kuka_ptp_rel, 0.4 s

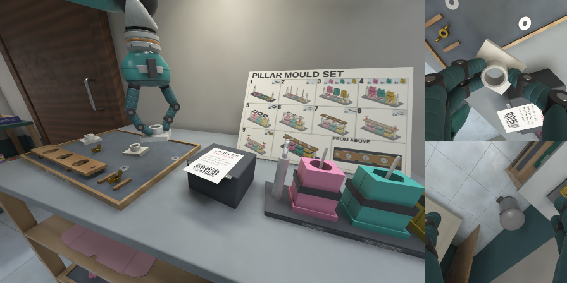R joints 97 99 -54 118 119 -107 -16, 331 -335 317, 0 0 -100, 42 91 0, 126, tips 0 -75 146, 12 74 147, -12 74 147. L joints 74 103 -65 128 -80 78 29, 337 364 132, 0 0 -100, 97 -25 0, 23, tips 0 20 145, 12 -20 146, -12 -20 146. Torso joints 473. Base. Head 40 22. Camera 178 60 222, 71 60 -37, 64 -76 0

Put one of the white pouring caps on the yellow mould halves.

R: PTP_REL {A1 0.05, A2 0.09, A3 0.04, A4 0.08, A5 0.06, A6 -0.01, A7 0.02}
L: PTP_REL {A1 13.23, A2 -18.35, A3 -0.11, A4 -4.01, A5 2.09, A6 10.51, A7 11.25}
L: GRIP(8.3)
